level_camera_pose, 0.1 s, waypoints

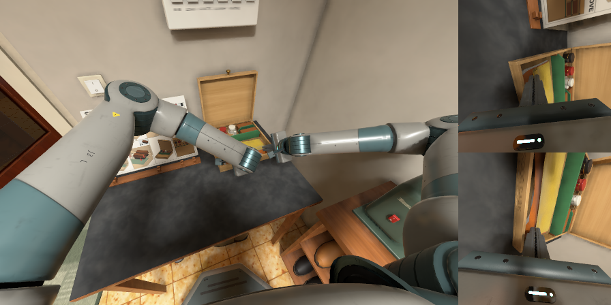R 187 552 562, -24 71 66, -24 -70 67, 3. L -1 552 494, -23 71 66, -24 -70 67, 3. Head -11 46. Camera 597, 0 72 69, 100 0 0
R547638390476571566476430567003 L500638374477571566476430567003 E500500

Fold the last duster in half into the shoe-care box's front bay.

R547638391476571566476430567014 L500638374476571566476430567014 E496499
